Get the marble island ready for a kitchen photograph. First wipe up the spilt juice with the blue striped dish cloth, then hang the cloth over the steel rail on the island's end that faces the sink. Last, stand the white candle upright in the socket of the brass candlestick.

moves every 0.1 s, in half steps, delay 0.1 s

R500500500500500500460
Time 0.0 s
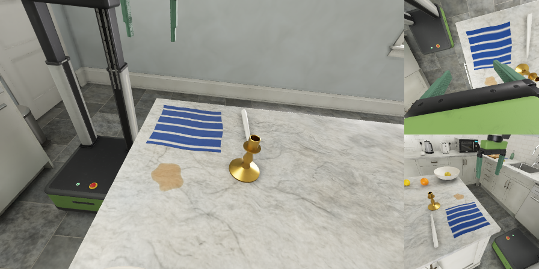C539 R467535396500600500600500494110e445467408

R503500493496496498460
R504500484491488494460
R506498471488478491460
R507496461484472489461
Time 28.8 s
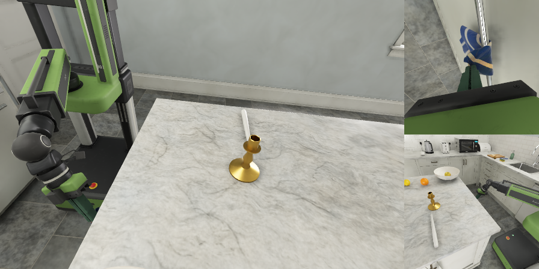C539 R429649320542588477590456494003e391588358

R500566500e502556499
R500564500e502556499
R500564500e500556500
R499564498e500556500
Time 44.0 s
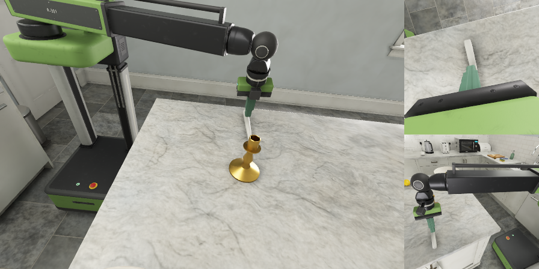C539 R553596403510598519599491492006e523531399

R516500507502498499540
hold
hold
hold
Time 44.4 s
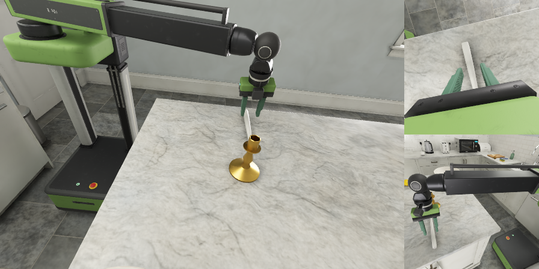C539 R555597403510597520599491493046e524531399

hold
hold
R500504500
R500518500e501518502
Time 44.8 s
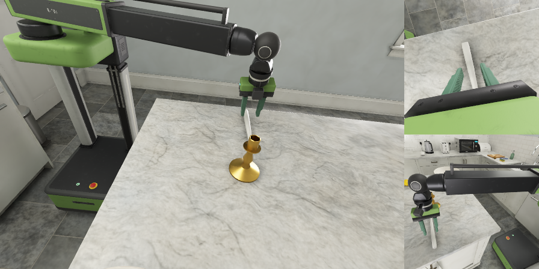C539 R555597403510597520599491493046e524531399

R500534500e501534502
R500548500e501546502
R500550500e501550502
R500540500e501540502
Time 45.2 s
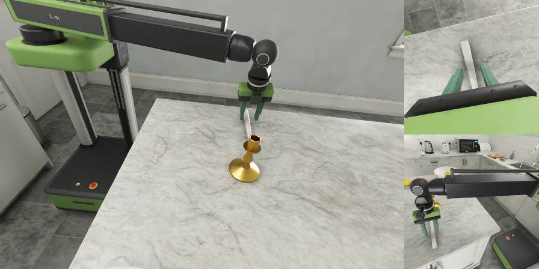C539 R555603404510597520599491493046e524538399

R500522500
hold
hold
R500500500500500500460
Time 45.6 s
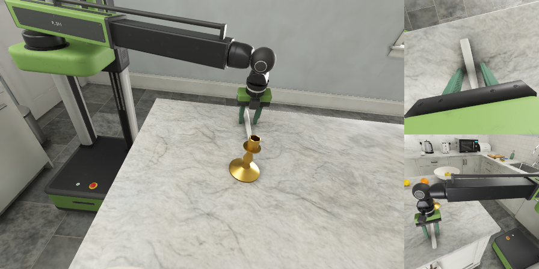C539 R555606404510597520599491493045e525541399

R500500500500500500460
R500500500500500500460
hold
hold
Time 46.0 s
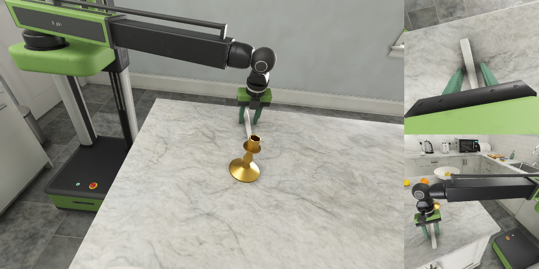C539 R555606404510597520599492493045e525541399

R500500500500500500461
hold
hold
hold
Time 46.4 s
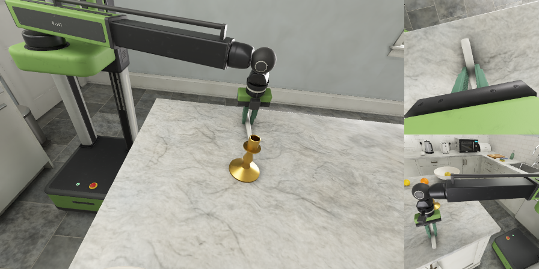C539 R555606404510597520599492493019e525541399

hold
R500498500
R500486500e498486501
R500468500e498470501
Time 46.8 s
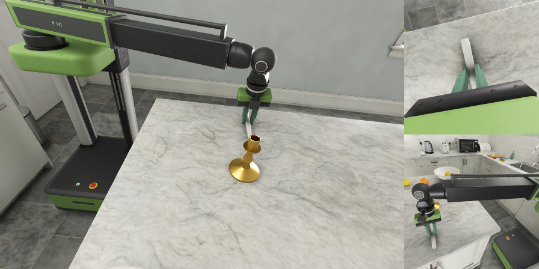C539 R555606404510597520599492493019e525541399

R500452500e497454499
R500446500e497448499
R500454500e497456499
R500472500
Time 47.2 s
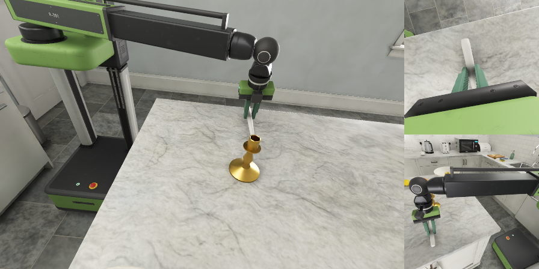C539 R555599404510597520599492493019e525534399

hold
hold
hold
R478504502490500499500
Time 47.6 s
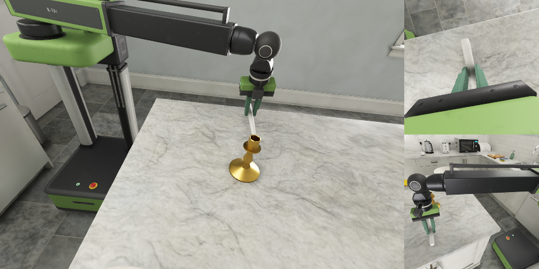C539 R555596404510597520599492493019e525531399

R458508504477498497500
R438508503464496499500
R431504498457496498500
R431498486454496498500
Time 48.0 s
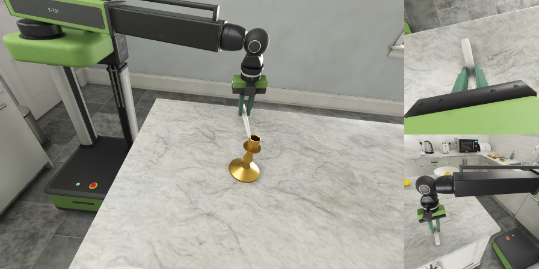C539 R548597404511599507599490495019e518531406

R434492477453494496500
R443482464450494495500
R450474456450494495500
R460468450452494494500
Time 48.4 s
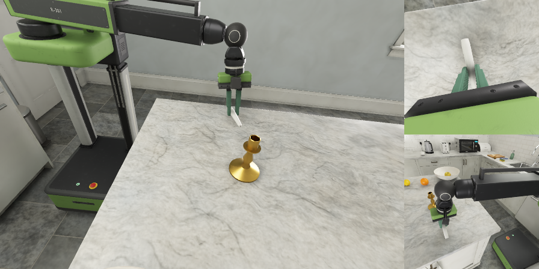C539 R537596400513597479599487502019e505531420

R466460444452494494500
R473452437452494494500
R482446432452494494500
R489438425452494494500
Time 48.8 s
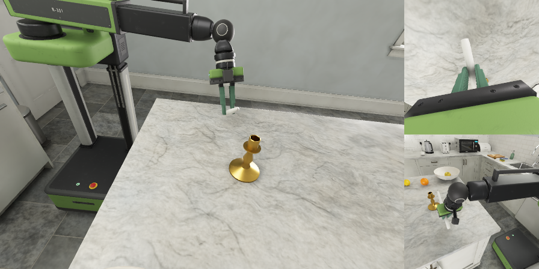C539 R531589390518587453598485510019e495531427

R494432421452494494500
R502426419452492494500
R507420416452492494500
R514416412450492495500
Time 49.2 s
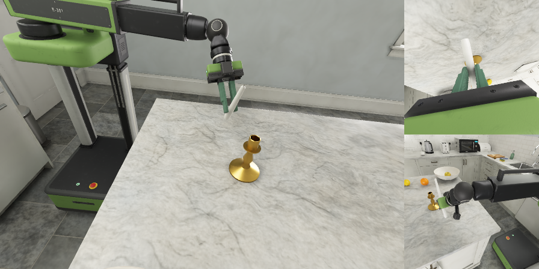C539 R531576374524567430597486519019e490531428

R521410408451494497500
R528406403451494500500
R533404400451492500500
R538404397452492501500
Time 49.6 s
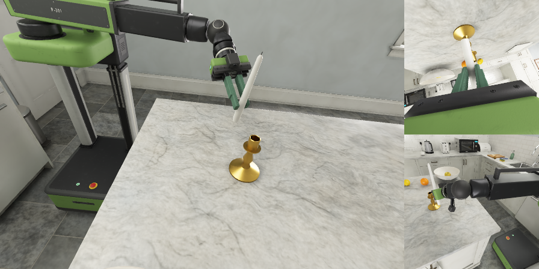C539 R534563360527548416596491525019e492531424

R539406399453492500500
R536420410461494501500
R529438428469496503500
R518460456
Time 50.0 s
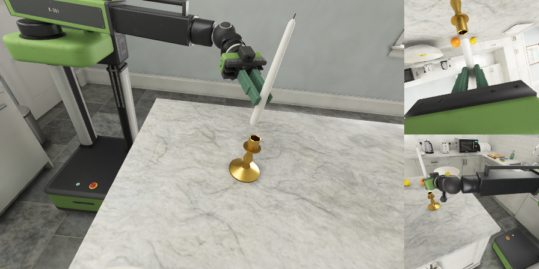C539 R541547343530525408595500531019e497531413

hold
hold
hold
hold
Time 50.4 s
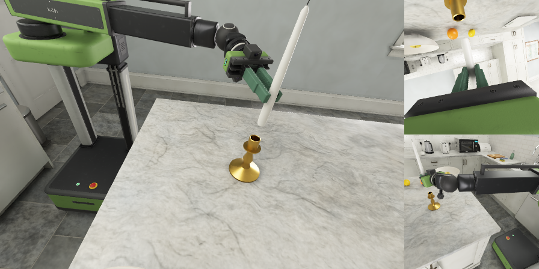C539 R542545340530521407595501531019e498531411

R498500501500500500500
R496500500
hold
hold
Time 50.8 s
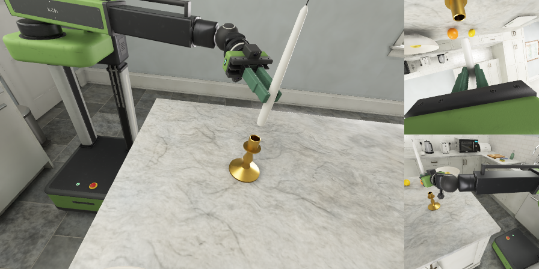C539 R542545340531521407595501531019e498531411

hold
hold
R500510500e500512500
R500526500e500528500
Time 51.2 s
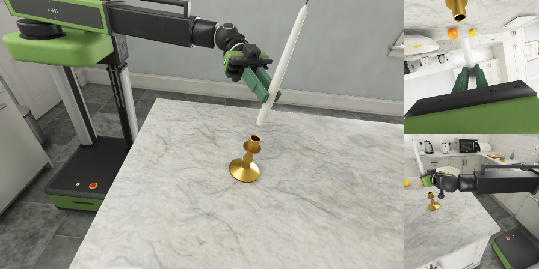C539 R542545340530521407595501531019e498531411

R500544500e500542500
R500560500e500552500
R500566500e501556497
R500566500e501556497
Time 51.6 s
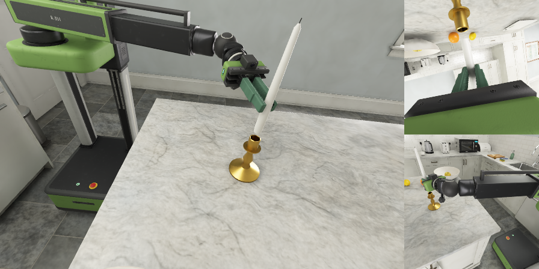C539 R542554340530522407595501532019e498539411

R500560500e500556500
R500550500e498556501
R500532500e498540501
hold
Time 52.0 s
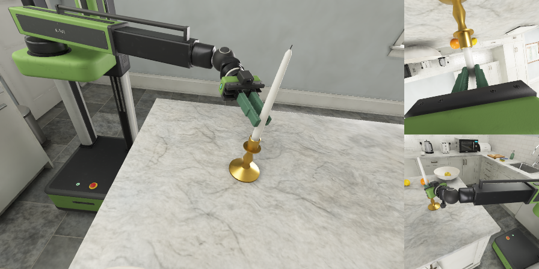C539 R542563340531521407595501531019e498549411

hold
hold
R499502498500500500540
R499502498500500500540
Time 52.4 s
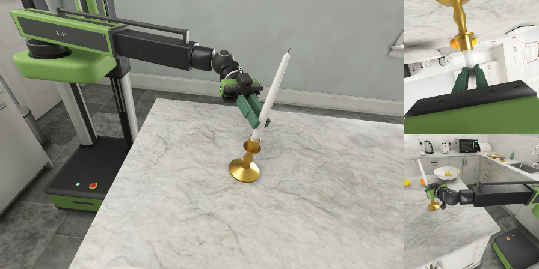C539 R542563340531521407595501532022e497549411

R499502498500500500539
hold
hold
hold
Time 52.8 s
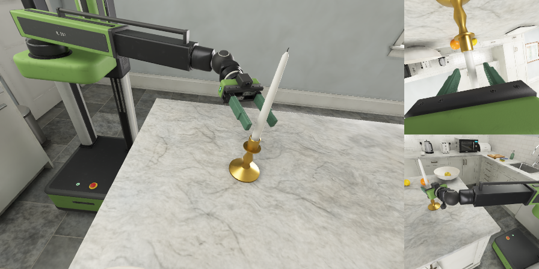C539 R542563340531521407595501532061e497549411

R500500500500500500511
R495500515
R488500538
R480500564
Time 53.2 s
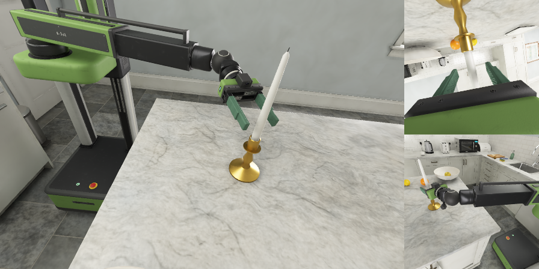C539 R541563341531521407595501532072e497549411

R473500579
R470500589
R469500591
R473500582
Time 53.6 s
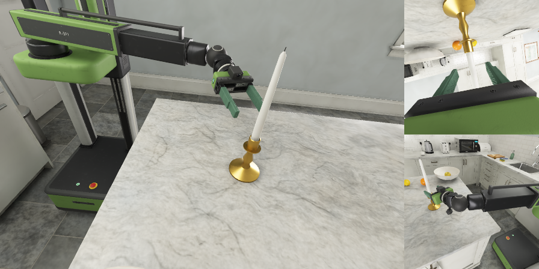C539 R536563357531521407595501532072e491549426

R477500566
R487500543
hold
hold
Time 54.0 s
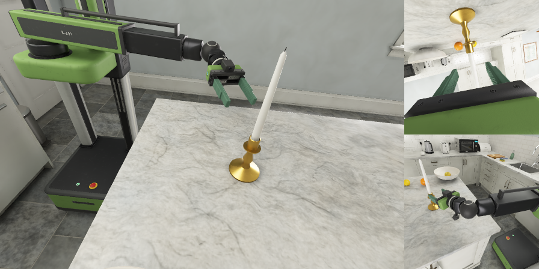C539 R533563366531521407595501532072e488549434

hold
hold
hold
hold
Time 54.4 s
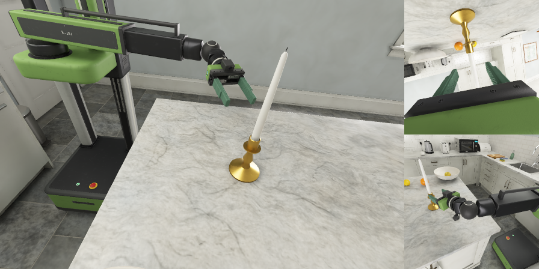C539 R533563366531521407595501532072e488549434

hold
hold
hold
hold
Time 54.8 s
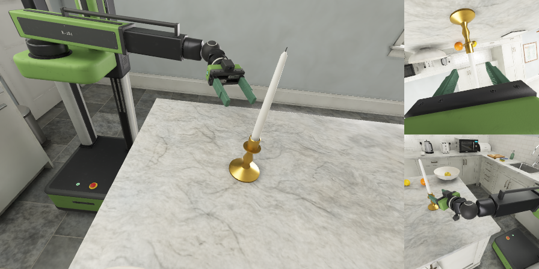C539 R533563366531521407595501532072e488549434

hold
hold
hold
hold
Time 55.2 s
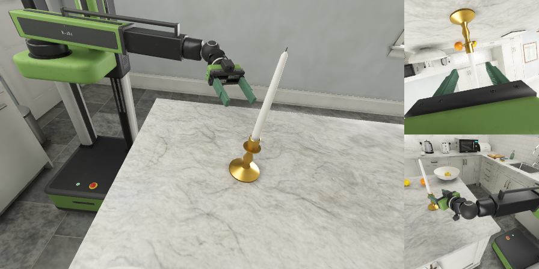C539 R533563366531521407595501532072e488549434

hold
hold
hold
hold
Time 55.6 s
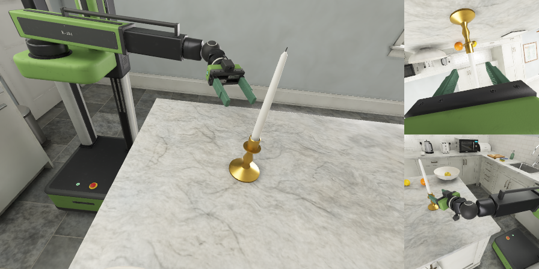C539 R533563366531521407595501532072e488549434

done
